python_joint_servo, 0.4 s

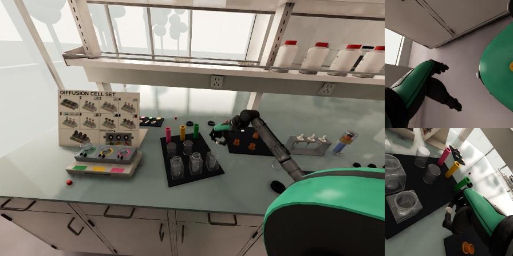R joints 10 49 18 98 63 -79 -22, 481 -453 923, 1 0 -100, 95 31 1, 6, tips 18 32 106, 18 60 108, 6 45 63, -10 43 56, -22 42 51. L joints -24 9 0 59 3 0 -4, 131 312 419, -13 16 -98, -99 7 14, 96, tips 15 12 123, 21 -106 124, 4 -106 125, -13 -107 122, -28 -104 102. Torso joints 270. Base. Head -32 28. Camera 121 -48 1344, 70 -47 -54, -53 -85 5
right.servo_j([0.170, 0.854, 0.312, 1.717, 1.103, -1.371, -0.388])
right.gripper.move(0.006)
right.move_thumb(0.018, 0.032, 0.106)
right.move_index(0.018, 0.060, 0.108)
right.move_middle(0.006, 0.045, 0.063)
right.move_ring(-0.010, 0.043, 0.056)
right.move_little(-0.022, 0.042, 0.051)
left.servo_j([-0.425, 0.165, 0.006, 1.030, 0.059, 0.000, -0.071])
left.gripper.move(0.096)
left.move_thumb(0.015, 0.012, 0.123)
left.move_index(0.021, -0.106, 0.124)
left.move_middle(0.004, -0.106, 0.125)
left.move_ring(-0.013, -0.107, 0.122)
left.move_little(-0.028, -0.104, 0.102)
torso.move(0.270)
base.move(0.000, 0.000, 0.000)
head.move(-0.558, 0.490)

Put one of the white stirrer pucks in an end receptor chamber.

right.servo_j([0.401, 0.795, 0.020, 1.775, 0.999, -1.392, -0.215])
right.gripper.move(0.000)
right.move_thumb(0.018, 0.035, 0.104)
right.move_index(0.019, 0.054, 0.105)
right.move_ring(-0.011, 0.044, 0.055)
right.move_little(-0.022, 0.042, 0.050)
